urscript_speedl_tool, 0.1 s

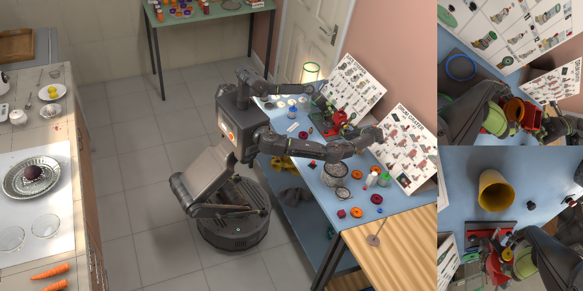R 739 1453 1542, -17 10 98, -61 77 -19, 35, tips 14 22 124, 23 72 125, 6 72 126, -10 40 62, -21 39 57. L 704 1454 1651, 31 2 -95, -70 -67 -24, 50, tips 14 -15 124, 24 -79 125, 6 -80 125, -10 -43 56, -22 -42 51. Base. Camera 1569, 0 72 69, 100 0 0

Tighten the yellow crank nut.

speedl(in_tool([0.000, 0.000, 0.000, 0.00, 0.01, -0.08]), a=5) # right
rq_move(162) # right
set_thumb([0.000, 0.000, 0.000]) # right
set_index([0.000, 0.000, 0.000]) # right
set_middle([0.000, 0.000, 0.000]) # right
set_ring([0.000, 0.000, 0.000]) # right
set_little([0.000, 0.000, 0.000]) # right
speedl(in_tool([0.000, 0.000, 0.000, 0.00, 0.00, 0.00]), a=5) # left
rq_move(164) # left
set_thumb([0.000, 0.000, 0.000]) # left
set_index([0.000, 0.000, 0.000]) # left
set_middle([0.000, 0.000, 0.000]) # left
set_ring([0.000, 0.000, 0.000]) # left
set_little([0.000, 0.000, 0.000]) # left
set_base([0.000, 0.000, 0.00])
